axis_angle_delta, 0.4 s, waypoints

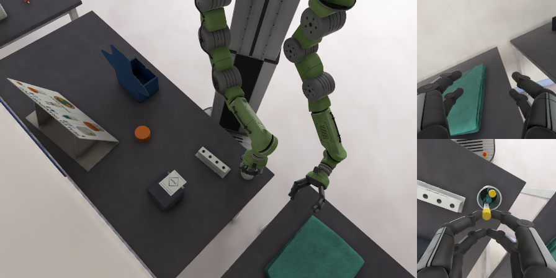R 482 116 131, 0 0 -100, 6 100 0, 11, tips 18 -13 146, 18 14 146, -18 5 143, -18 -6 143. L 558 359 122, 90 -38 -22, -44 -78 -45, 89, tips 18 53 146, 18 -52 147, -18 -52 147, -18 52 147. Base. Camera 1041 -38 1372, -46 -3 -89, -24 97 9

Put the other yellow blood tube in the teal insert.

right position: 0.0 0.0 -3.8; rotation: 0.74 -0.65 0.15 0.1; gripper: 0.0; thumb: 0.0 1.1 -0.5; index: 0.0 -1.6 -0.7; middle: 0.0 -0.8 -0.4; ring: 0.0 0.8 -0.4
left position: 0.0 0.0 0.0; rotation: 0.99 -0.06 -0.15 0.1; gripper: 9.0; thumb: 0.0 0.1 0.0; index: 0.0 0.0 0.0; middle: 0.0 0.0 0.0; ring: 0.0 0.0 0.0
base: 0.0 0.0 0.0
